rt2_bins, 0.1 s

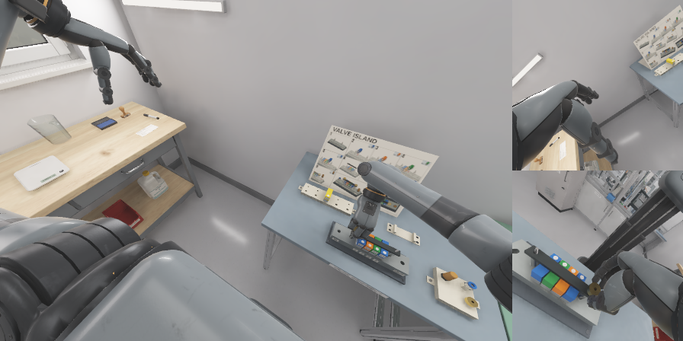R 540 -144 110, 1 0 -100, -100 0 -1, 23, tips 17 26 124, 25 67 124, 6 65 124, -13 40 66. L 329 511 552, 0 0 -100, -100 0 0, 96, tips 17 13 122, 29 -106 123, 6 -107 125, -18 -107 121. Base. Camera 118 43 720, 58 34 -73, 51 -86 0

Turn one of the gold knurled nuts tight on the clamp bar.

0 128 128 128 127 129 84 255 129 137 125 127 122 126 128 123 126 128 128 126 128 128 128 128 128 128 0 128 128 128 128 128 128 128 128 128 128 128 128 128 128 128
